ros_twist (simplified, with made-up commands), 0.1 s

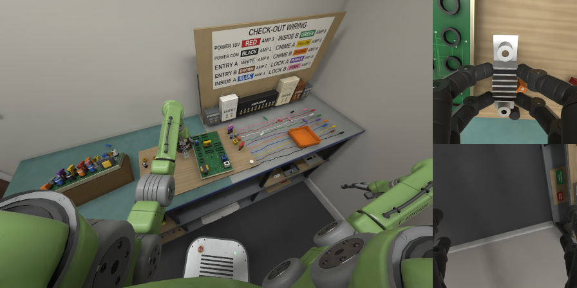R 318 -543 126, 0 0 -100, 98 20 0, 126, tips 18 -74 147, 18 74 147, -18 74 147, -18 -74 147. L 557 223 91, 1 0 -100, -48 88 0, 21, tips 18 18 145, 18 -19 145, -18 -19 145, -18 18 145. Base. Camera 108 5 714, 61 5 -79, 9 -100 0

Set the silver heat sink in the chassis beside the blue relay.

right_twist: {linear: {x: 0.000, y: 0.000, z: 0.000}, angular: {x: 0.00, y: 0.00, z: 0.00}}
right_gripper: {position: 0.126}
right_thumb: {thumb_x: 0.000, thumb_y: 0.000, thumb_z: 0.000}
right_index: {index_x: 0.000, index_y: 0.000, index_z: 0.000}
right_middle: {middle_x: 0.000, middle_y: 0.000, middle_z: 0.000}
right_ring: {ring_x: 0.000, ring_y: 0.000, ring_z: 0.000}
left_twist: {linear: {x: -0.080, y: -0.272, z: 0.056}, angular: {x: 0.03, y: 0.02, z: -0.18}}
left_gripper: {position: 0.006}
left_thumb: {thumb_x: 0.000, thumb_y: 0.000, thumb_z: 0.000}
left_index: {index_x: 0.000, index_y: 0.000, index_z: 0.000}
left_middle: {middle_x: 0.000, middle_y: 0.000, middle_z: 0.000}
left_ring: {ring_x: 0.000, ring_y: 0.000, ring_z: 0.000}
cmd_vel: {linear: {x: 0.000, y: 0.000}, angular: {z: 0.00}}
